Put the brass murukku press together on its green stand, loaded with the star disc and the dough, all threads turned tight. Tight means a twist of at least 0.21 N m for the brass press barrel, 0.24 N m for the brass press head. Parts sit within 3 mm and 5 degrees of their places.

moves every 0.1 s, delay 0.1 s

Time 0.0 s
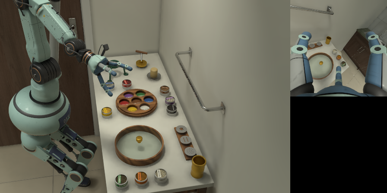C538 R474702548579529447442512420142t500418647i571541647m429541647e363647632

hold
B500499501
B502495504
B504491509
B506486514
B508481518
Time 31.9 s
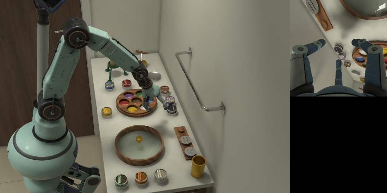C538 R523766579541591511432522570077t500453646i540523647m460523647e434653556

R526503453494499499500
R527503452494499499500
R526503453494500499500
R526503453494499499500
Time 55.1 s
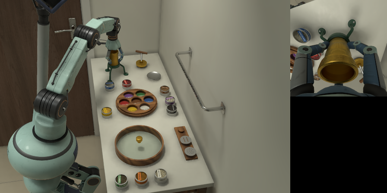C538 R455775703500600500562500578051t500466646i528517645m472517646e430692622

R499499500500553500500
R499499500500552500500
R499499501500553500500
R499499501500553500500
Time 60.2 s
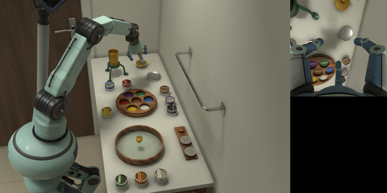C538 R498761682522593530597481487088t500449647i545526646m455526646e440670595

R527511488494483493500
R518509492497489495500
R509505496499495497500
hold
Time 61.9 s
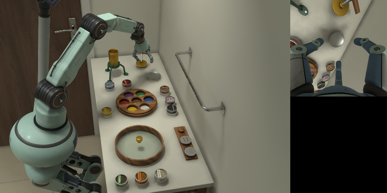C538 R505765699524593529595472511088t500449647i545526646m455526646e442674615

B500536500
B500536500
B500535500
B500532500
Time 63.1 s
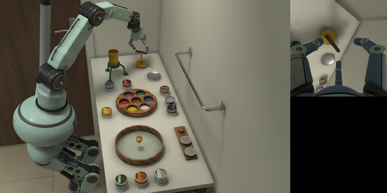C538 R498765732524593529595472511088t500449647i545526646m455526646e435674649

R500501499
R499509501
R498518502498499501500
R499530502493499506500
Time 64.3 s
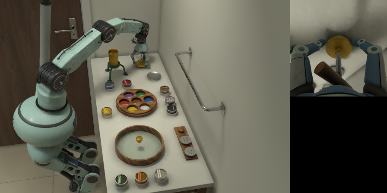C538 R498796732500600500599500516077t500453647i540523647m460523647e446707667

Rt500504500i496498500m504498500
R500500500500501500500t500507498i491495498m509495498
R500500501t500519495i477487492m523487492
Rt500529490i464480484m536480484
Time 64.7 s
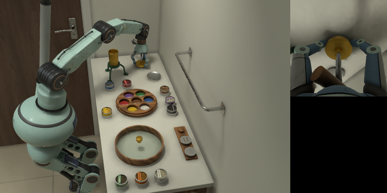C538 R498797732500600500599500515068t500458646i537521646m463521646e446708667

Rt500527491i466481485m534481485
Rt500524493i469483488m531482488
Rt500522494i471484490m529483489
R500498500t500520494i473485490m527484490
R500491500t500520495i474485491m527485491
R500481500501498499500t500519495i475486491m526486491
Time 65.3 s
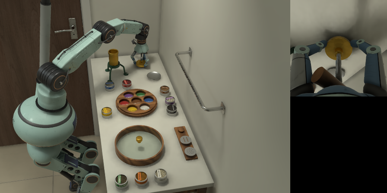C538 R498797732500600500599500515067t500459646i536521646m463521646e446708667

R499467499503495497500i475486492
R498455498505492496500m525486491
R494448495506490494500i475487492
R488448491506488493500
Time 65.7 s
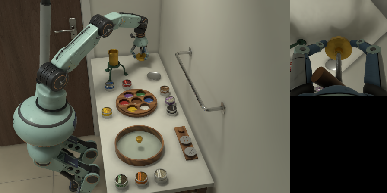C538 R498782732505600505597494524067t500459646i536521646m464521646e444697664

R479451485505487494500t500518495
R472456480502486496500
R467462477500485498500
R464466476498485500500
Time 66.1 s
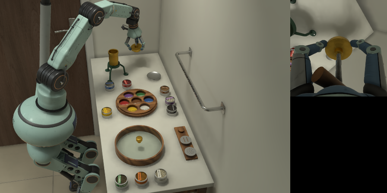C538 R488762725511598513589484542067t500459646i536521646m464521646e434675651

R462469474495484501500
R461472474493484503500
R460474473493485504500
R461478473493485504500
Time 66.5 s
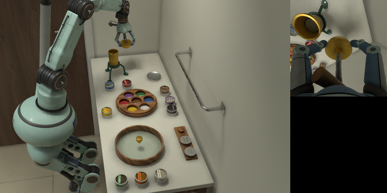C538 R469747712506599508575490565067t500459646i536521646m464521646e421659636

R463489475493487504500
R468500479494489504500
R480509487496492503500
R490514494498495502500
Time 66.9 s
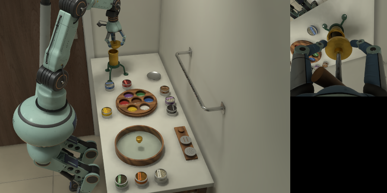C538 R456745703502600502564498577067t500459646i536521646m464521646e417654630

R497510498
R500503500499500501500
R500500500
hold
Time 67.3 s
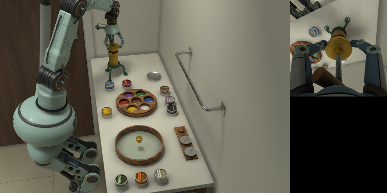C538 R455749702500600500562500578067t500459646i536521646m464521646e417654630

R500500500
R500506500
R499513501
R499515501i475488492
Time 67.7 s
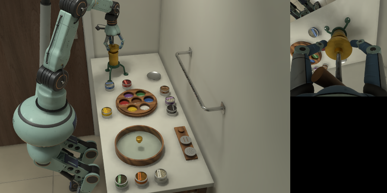C538 R455751702500600500562500578067t500459646i536521646m464521646e417655631

R499514500
R500511500
R500508500
R500504500
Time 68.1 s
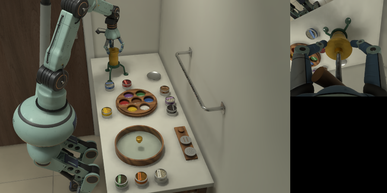C538 R454757702500600500562500578067t500459646i536521646m464521646e418656633

hold
hold
R500501500500513500500
R500501500500527500500
R500501500500539500500
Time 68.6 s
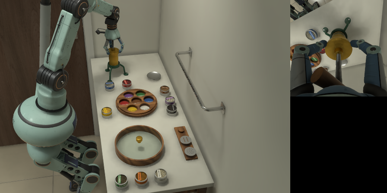C538 R454757702500600500568500574067t500459646i536521646m464521646e418656633

R500501500500545500500
R500501500500548500500
R500501500500549500500
R500501499500549500500
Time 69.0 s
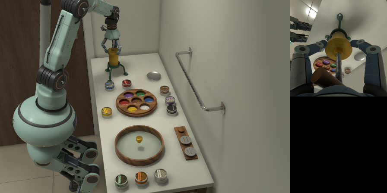C538 R454757702500600500598500519067t500459646i536521646m464521646e418656633

R500501499500549500500
R500501500500549500500
R500501500500548500500
R500500499500549500500
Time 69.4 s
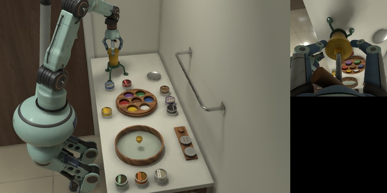C538 R455757702500600500586500449067t500459646i536521646m464521646e418656633

R500500499500549500500
R500501500500549500500
R500500500500548500500t500519495i473488491m526485491
R500500500500542500500
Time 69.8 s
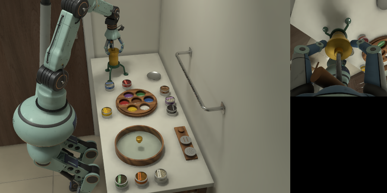C538 R455757702500600500529500404067t500459646i536521646m464521646e418656633

R500500500500533500500
R500500500500519500500
hold
hold
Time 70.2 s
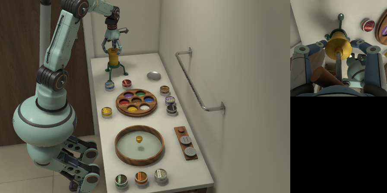C538 R455757702500600500481500402067t500459646i535522646m464521646e418656633

Ri475486491
R500501500t500515497i481489494m520489494
Rt500505499i493496499m507496499
R500500500500501500500t500499500i501501500m499500500
R500496500t500497500i502502500m498501500
R500491500t500495500i503503500m496502500
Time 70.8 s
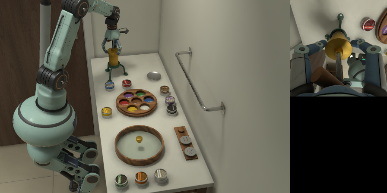C538 R455757702500600500480500402070t500457646i537522646m463522646e418656633

R500485500t500495500i504503500m496503500
R500483500500497500500i504501500
R500489500500485500500m498501500
R500496500500472500500
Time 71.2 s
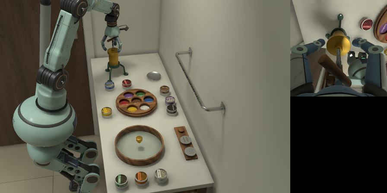C538 R455752702500600500482500402080t500452646i541525646m459524646e417655631

R500499500500460500500
R500500500500452500500
R500501500500448500500
R500501500500448500500
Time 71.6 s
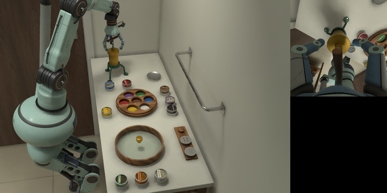C538 R454750702500600500546500411081t500451646i542524646m458524646e417655631

R500500500500448500500
R500500500500447500500
R500500500500447500500
R500500500500448500500
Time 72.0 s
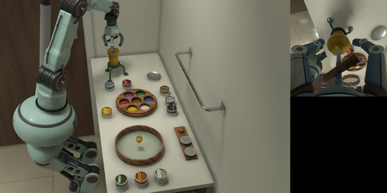C538 R454751702500600500592500461081t500451646i542524646m458524646e417655631

R500500500500447500500
R500500500500447500500
R500500500500448500500
R500500500499448500500
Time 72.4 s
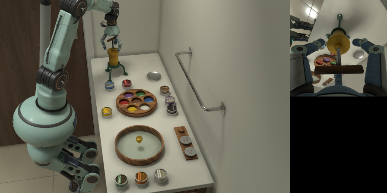C538 R454751702500600501592499538081t500451646i542524646m458524646e417655631

R500500499499447500500
R500500500500447500500
R500500500500448500500
R500500500500448500500
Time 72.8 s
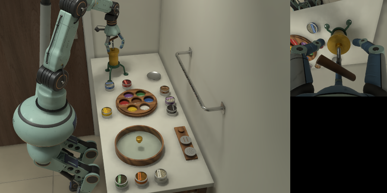C538 R454751702500600500539500592081t500451646i542524646m458524646e417655631

R500500500500448500500
R500500500500447500500
R500500500500447500500
R500500500500448500500
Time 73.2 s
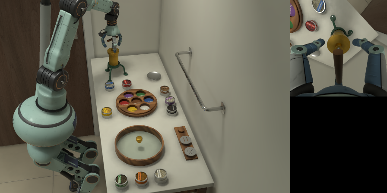C538 R454751702500600500452500588081t500451646i542524646m458524646e417655631

R500500500500448500500
R500500500500447500500
R500500500500448500500
R500500500500449500500
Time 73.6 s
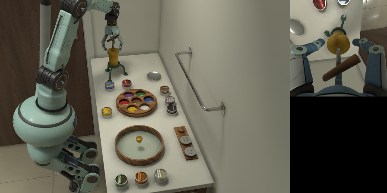C538 R454751702500600500407500538081t500451646i542524646m458524646e417655631

R500500500500455500500
R500501500500464500500
R500509500500479500500
R500516500
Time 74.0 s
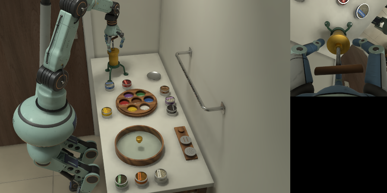C538 R454751702500600500404500472081t500451646i542524646m458524646e417655631

R500516500
R500511500t500505500i496497500m504497500
R500506500
Rt500505500i496498500m504498500
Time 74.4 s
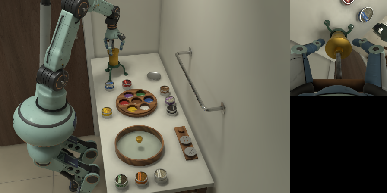C538 R454757702499600500406499466079t500452646i541524646m459524646e418656633

R500500500500501500500t500505500i496498500m504498500
Rt500505499i493496499m507496499
R500500500500501500500t500518496i478487494m523487494
R500500500500503500500t500529491i464480485m536479484
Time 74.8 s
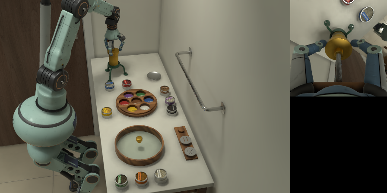C538 R455757702500600500406500467070t500457646i537521646m463522646e418656633

R500500500500515500500t500532488i461478481m539477480
R500500500500529500500t500529490i465480484m535479483
R500500500500540500500t500525492i469482487m531480487
R500500500500548500500t500523494i471484489m528482489
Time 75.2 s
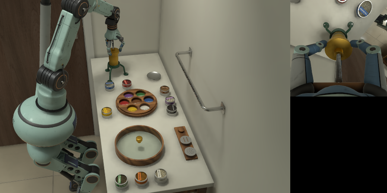C538 R455757702500600500401500489067t500459646i536520646m464521646e418656633

R500500500500552500500t500521494i473485490m526482490
R500500500500553500500t500520495i474485491m525483491
R500500500500552500500i475486491
R500500500500552500500t500519495m524484491
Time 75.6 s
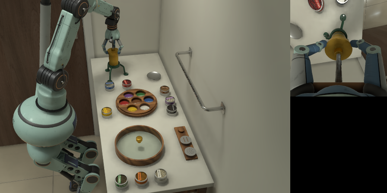C538 R454757702500600500420500560067t500458646i536521646m464521646e418656633

R500500500499553500500i476486492
R500500500499553500500m524484492
R500500500500552500500
R500500499500552500500
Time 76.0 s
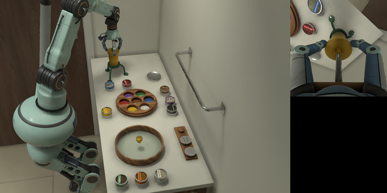C538 R454758702500600500486500599067t500458646i536520646m464521646e418656633

R500500499500553500500
R500500499500553500500
R500500499500553500500
R500500500500552500500
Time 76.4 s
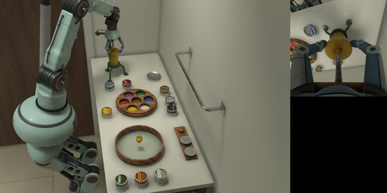C538 R455758702500600500560500580067t500458646i536521646m464521646e418656633

R500500500500552500500
R500500499500552500500
R500500499500553500500
R500500500500553500500
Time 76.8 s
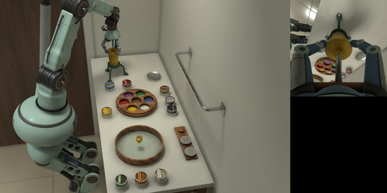C538 R455758702500600500599500515067t500458646i536520646m464521646e418656633

R500500500500552500500
R500500500500553500500t500520495m524483491
R500500500500553500500
R500500500500552500500
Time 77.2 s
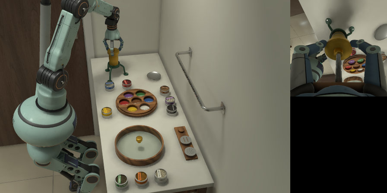C538 R455758702500600500580500439067t500458646i536520646m464521646e418656633

R500500500500553500500
R500500500500552500500
R500500500500544500500
R500500500500536500500
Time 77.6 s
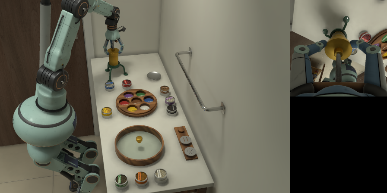C538 R455758702500600500514500401067t500458646i536521646m464521646e418656633

R500499500500520500500
R500499500500507500500
hold
hold
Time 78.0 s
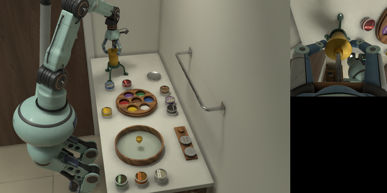C538 R455758702500600500480500402067t500458646i536521646m464521646e418656633

hold
hold
R500499501
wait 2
Rt500510498i488492497m512491497
R500498501500501500500t500499500i500500501m501500500
R500494501t500498500i502501500m498501500
R500489500t500496500i503502500m497502500
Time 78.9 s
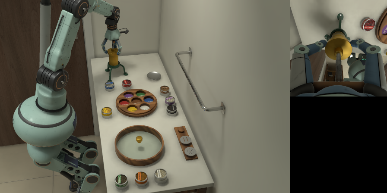C538 R455757702500600499480499402070t500457646i537522647m462522647e418656634

R500484500t500495500i504502499m496502500
R500483500500498500500i504502500
R500489500500486500500
R500497500500471500500
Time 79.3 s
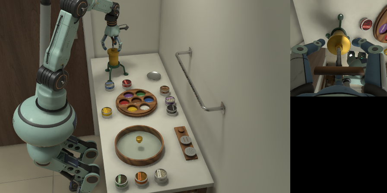C538 R455751702500600500484500401079t500452646i541524646m459524647e417655632

R500500500500459500500
R500500500500451500500
R500500500500449500500
R500501500500448500500
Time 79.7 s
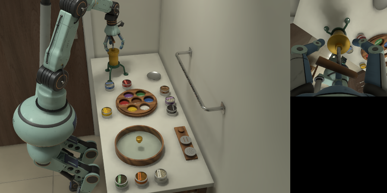C538 R455751702500600500546500411080t500452646i542524647m458524647e417655631

R500501500500447501500
R500500500500448501500
R500500500500447500500
R500500500500448500500
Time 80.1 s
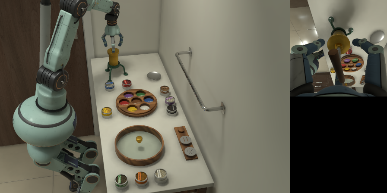C538 R455751702500600500595500469080t500452646i542524647m458524647e417655631

R500500500500447500500
R500500500500447500500
R500500500500448500500
R500500500500448500500
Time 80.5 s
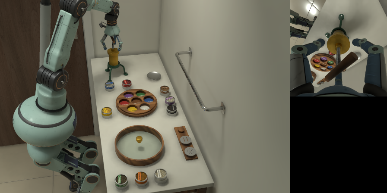C538 R454751702500600500588500547080t500452646i542524647m458524647e417655631

R500500500500448500500
R500500500500447500500
R500500500500448500500
R500500500500448500500
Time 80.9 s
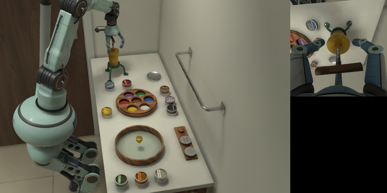C538 R454751702500600500529500596080t500452646i542524647m458524647e417655631

R500500500500447500500
R500500500500447500500
R500500500500447500500
R500500500500448500500
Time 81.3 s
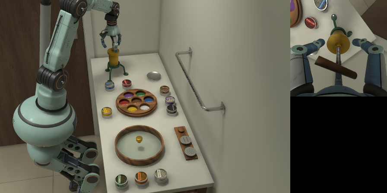C538 R454751702500600500453500588080t500452646i542524647m458524647e417655631

R500500500500447500500
R500500500500447500500
R500500500500446500500
R500500500500448500500
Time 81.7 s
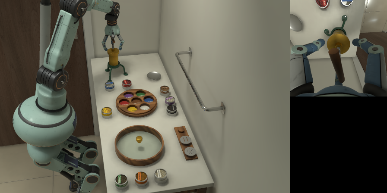C538 R454751702500600500404499529080t500452646i542524647m458524647e417655631

R500500500500455500500
R500501500500465499500
R500508500500479499500
R500516500500493500500
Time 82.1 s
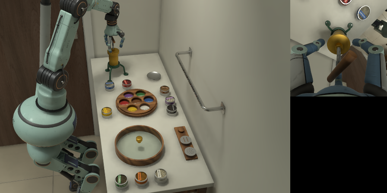C538 R455751702500600500405500469080t500452646i542524647m458524647e417655631

R500517500
R500512500t500505500i496498500m504498500
hold
R500502500t500505500i496497500m504498500
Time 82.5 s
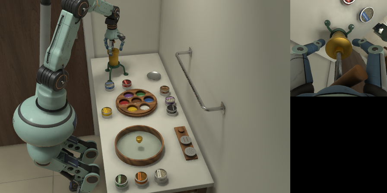C538 R454757702500600500406500466076t500454646i540523647m460523647e418656633

R500500500500501500500t500505500i496497500m504497500
Rt500506500i492496499m507496499
R500500500500501500500t500518496i477487493m523487493
R500500500500503500500t500530490i463479484m536479484
